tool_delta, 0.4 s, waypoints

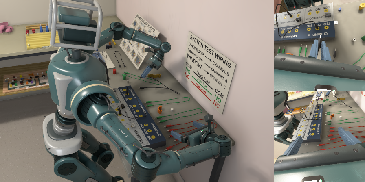R 225 758 822, -48 36 80, 86 0 51, 110. L 61 800 1321, -60 70 -39, -19 35 92, 11. Base. Camera 1750, 2 57 82, 100 -3 0

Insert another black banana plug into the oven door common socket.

R499500501 L583491456513487572489 B500500500
